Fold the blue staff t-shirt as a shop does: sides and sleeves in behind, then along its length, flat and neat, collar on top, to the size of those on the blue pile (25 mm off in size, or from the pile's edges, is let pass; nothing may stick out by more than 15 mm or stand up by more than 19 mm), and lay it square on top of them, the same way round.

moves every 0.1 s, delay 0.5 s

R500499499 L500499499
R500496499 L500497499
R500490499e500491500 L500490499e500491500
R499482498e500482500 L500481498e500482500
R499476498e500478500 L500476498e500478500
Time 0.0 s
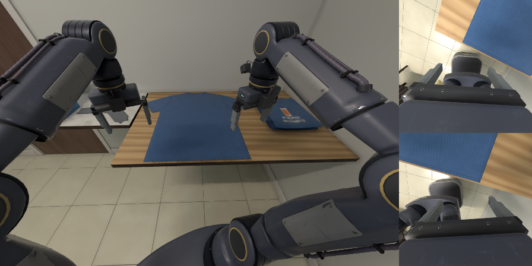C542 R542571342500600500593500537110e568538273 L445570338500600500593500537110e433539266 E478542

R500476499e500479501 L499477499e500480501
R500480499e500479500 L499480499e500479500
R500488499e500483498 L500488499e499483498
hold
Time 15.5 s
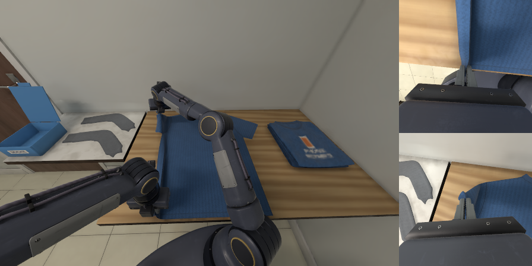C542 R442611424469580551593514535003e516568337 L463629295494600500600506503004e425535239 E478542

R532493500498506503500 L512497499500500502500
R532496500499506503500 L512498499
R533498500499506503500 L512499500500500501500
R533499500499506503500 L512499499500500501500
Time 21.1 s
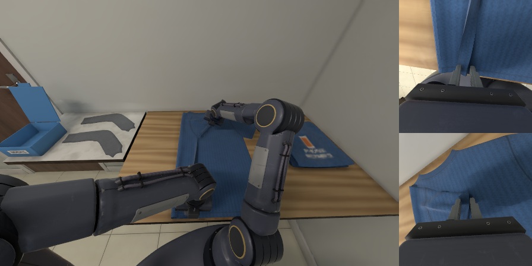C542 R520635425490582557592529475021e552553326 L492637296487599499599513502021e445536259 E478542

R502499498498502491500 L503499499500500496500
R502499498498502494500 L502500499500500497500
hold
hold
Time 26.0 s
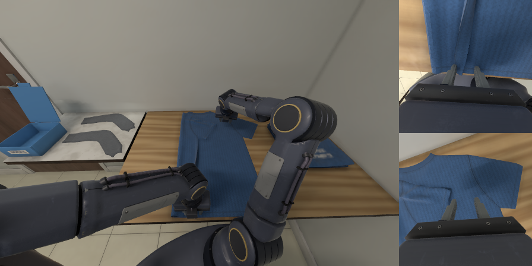C542 R539619411512586549597499476042e555544312 L495637296500600500600500502042e441536258 E478542

L498490499
L497489499
L496490499
L494490500
L493491500
L494493500
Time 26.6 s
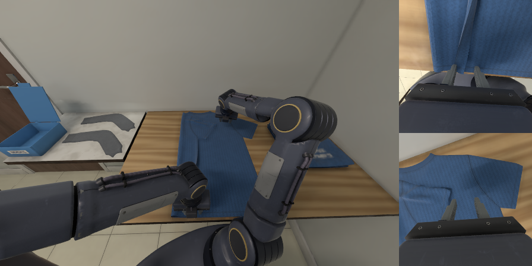C542 R539620411512586549597499476042e555544312 L494635296500600500600500502042e440535257 E478542

L495494499
hold
L498499499
hold
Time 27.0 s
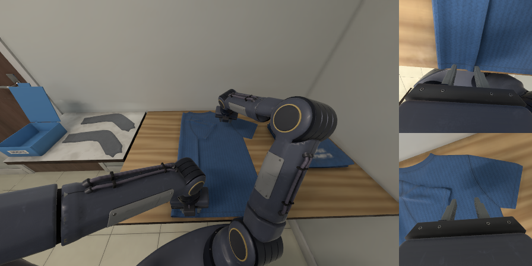C542 R539620411512586549597499476042e555544312 L493631296500600500600500502042e438535254 E478542

hold
hold
B500499494
B500496483
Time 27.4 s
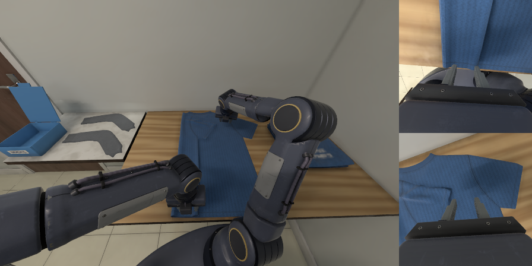C542 R539619411512586549597499476042e556544312 L491628296500600500600500502042e436535253 E478542

B499493470
R501499499499499501500 B499490459
L501499499 B498488450
R500499499500500500500 B498487440
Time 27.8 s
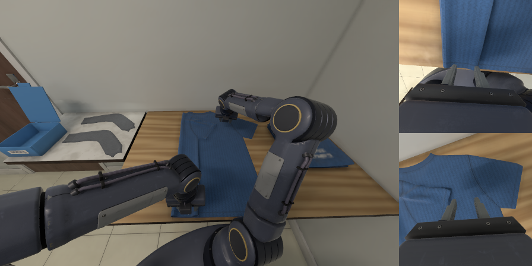C542 R539619411512586549597499476042e555544312 L491629296500600500600500502042e436535253 E478542

B498485432
B498483427
B497483424
B497483423
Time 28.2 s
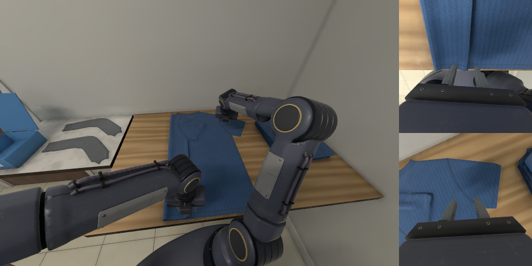C542 R539619411512587548597500477042e556544312 L491629296500600500600500502042e436535253 E478542

B497482423
B497483426
B498485433
B498486437
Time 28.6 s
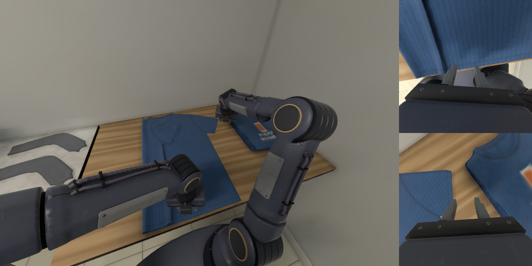C542 R539619411512587548597500477042e556544312 L491629296500600500600500502042e436535253 E478542

B498488446
B499490458
B499493468
B500496481
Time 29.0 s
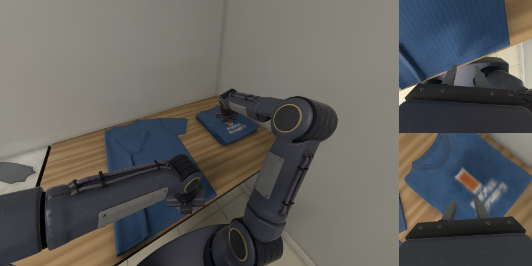C542 R539620411512587548597500477042e553544313 L491629296500600500600500502042e435535251 E478542

hold
hold
hold
hold
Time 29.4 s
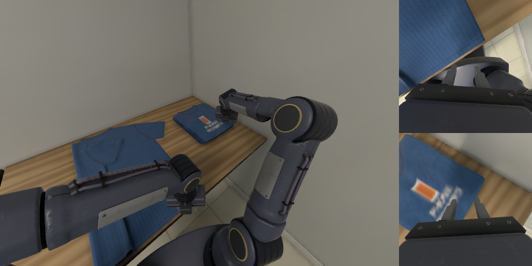C542 R539619411512587548597500477042e554544312 L491628296500600500600500502042e435535252 E478542

R500499499
E510501
E536504
E569508
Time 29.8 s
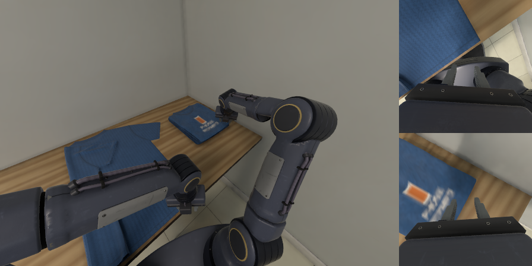C542 R539619411512587548597500477042e556544312 L491629296500600500600500502042e436535253 E478542

E595511
E604512
E592510
E560506
hold
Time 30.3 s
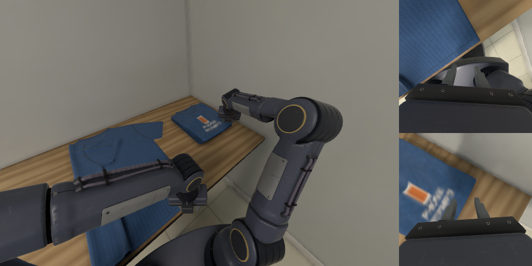C543 R547619409514587548596500472042e559544309 L494628297500600500600500498042e437535256 E480543

hold
hold
hold
hold
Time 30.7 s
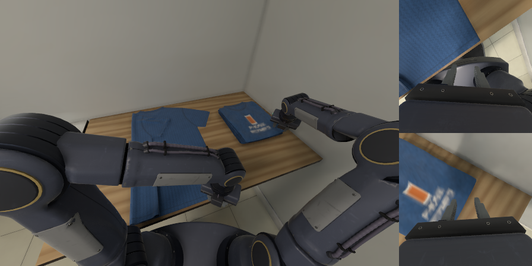C545 R613619377532587538577500436042e584543280 L519628295500600500591500458042e451534279 E504545

hold
R495498495499498500500 L498497506501500499500
R491496491499497501500 L497494514502499499500
R489495489499496501500 L496492518502499499500
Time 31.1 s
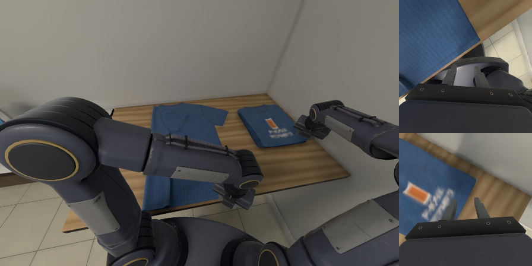C546 R627618364536587535570500429042e589543271 L525628292500600500586500449042e456534285 E510546

R489495488498496502500 L497492520503499499500
R487496487497495502500 L497492523503499498500
R486495486497494502500 L497491524503499498500
R484495485497494502500 L497491527504499498500
R483495483497494502497 L497491528504499498500
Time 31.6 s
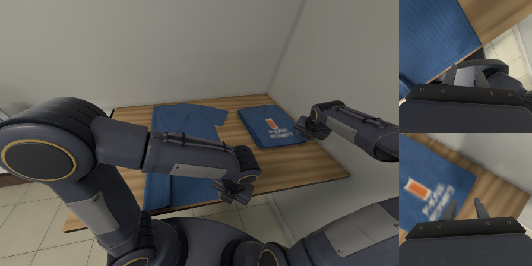C546 R625618362534587535572500431042e588542269 L525626296500600501586500450042e455534285 E510546

R482495483497493502500 L497490530504499498500
R481496483497493502500 L498490531505499498497
R479496482496493503500 L498491534505498498497
R478496481496492503500 L499492535505499497500
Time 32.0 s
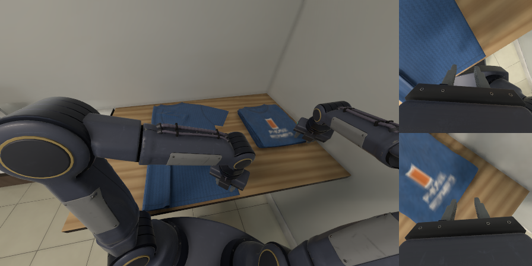C546 R620616356529590534577499437042e588540264 L524622306503600506587500451042e452534285 E510546

R477497481496492503500 L499492536505499497500
R476497481496492503500 L499492538505498497500
R475498481496492503500 L500493539505498497500
R474499481496492502500 L501494539506499497500
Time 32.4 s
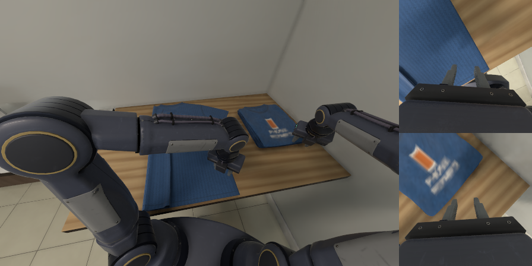C546 R612615349523592532583499445039e586539257 L523619320506599512588501452042e451534286 E510546

R472500481495492501500 L501495540506499497500
R471500481495492501500 L501496541506498497500
R471501481495492501500 L501498540506498497500
R470501480496492502497 L502499542506498497500
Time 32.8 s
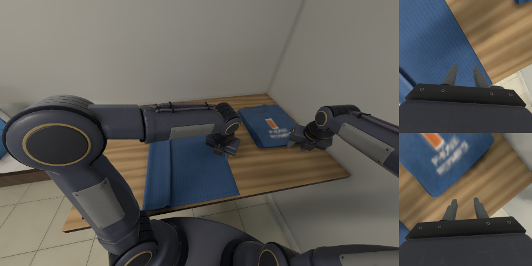C546 R602614341515594529590500455039e584537250 L523615336510598518589500454039e451535289 E510546

R469502480495492502500 L503500542506499497500
R469502481495491501500 L505500542506499498500
R469503482495492501500 L506501541506499498500
R469503482496492501500 L508502541506499497500
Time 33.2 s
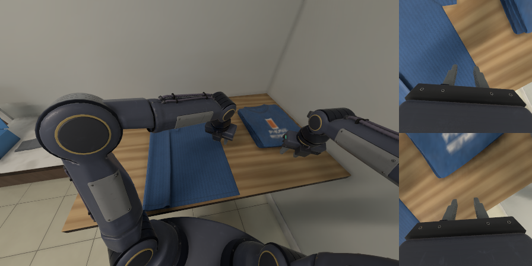C546 R591614333510596524594499466039e583537244 L524614354513596527590500456039e454537294 E510546

R470503482496492501500 L508503541506499497500
R470503483495492501500 L509503540506499497500
R471504485495493501500 L509503539506499497500
R471504486496493501500 L509503538506499497500
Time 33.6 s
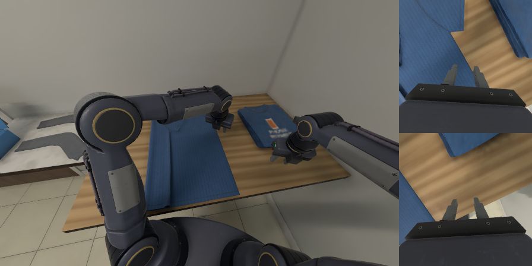C546 R579615326506598519597498477039e582537240 L526614370515593533591500458039e459540301 E510546

R473504486496493501500 L509504536506499498500
R474504487496493501500 L509504534505499498500
R475506489496493501500 L508505533505499498500
R477508490497494501500 L507505531505499498500
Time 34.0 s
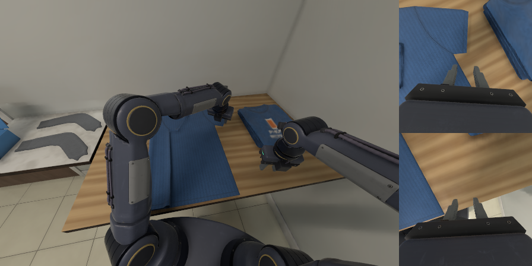C546 R564617318503599512600499490036e581537238 L530616391519589542591500459039e465545310 E510546

R478510490498494500500 L508507529504499498500
R480511491498495500500 L507509526504500498500
R481512492498495500500 L506512524
R482512493498495500500 L506513522503500499500
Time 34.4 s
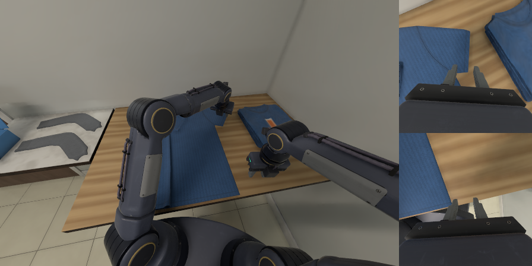C546 R554618313501600508600499500036e582537239 L534617404520585548592500460039e471552318 E510546

R484511494498496500500 L506513520503500499500
R486511494499496500500 L505512519
R487510495499496500500 L505511516502500499500
R489508496499497500500 L504510513
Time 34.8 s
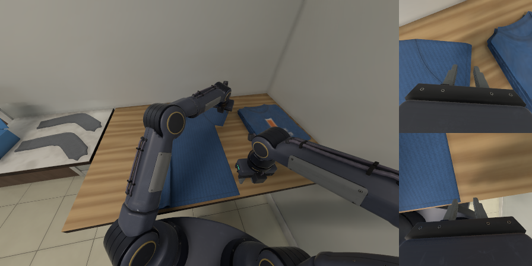C546 R544623309500600503600500509036e582536244 L538622419522582553592500461039e476561325 E510546

R493505497 L502505508
L500501502501500499500
hold
hold
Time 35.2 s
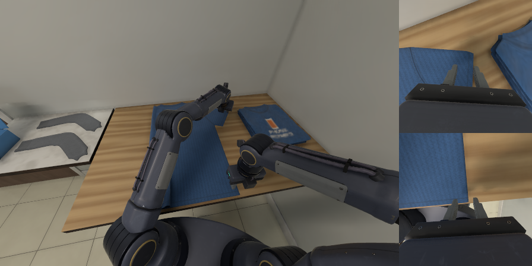C546 R538629307500600501599499516036e582536250 L540628428523580555592500461039e481571331 E510546

hold
hold
L500498499
R500500499 L501498499
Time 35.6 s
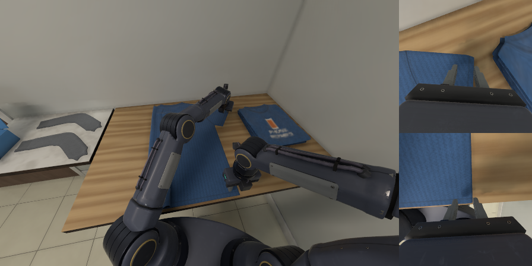C546 R535631306500600500598500518036e581536253 L541630431524579557592500461039e483575333 E510546

hold
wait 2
R499501499 L500501500
R499503498 L501503502
R499505498 L501504504
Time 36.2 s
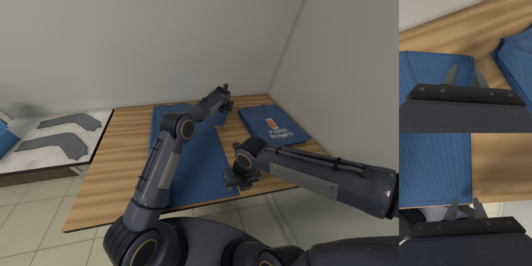C546 R535631306500600500598500518036e581536253 L541630431524579557592500461039e483575333 E510546

R498505498 L501504504
R497506497 L502505504
R498506497 L502505504
R498506497 L501505504
R498506498 L501505503
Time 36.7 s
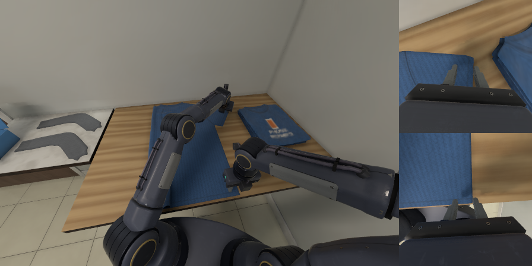C546 R535631306500600500598500518036e581536254 L542631431524579557592500461039e483576334 E510546

R499505499 L501505502
R499505499 L500504501
R499504499 L499503499
R499503499 L499502499
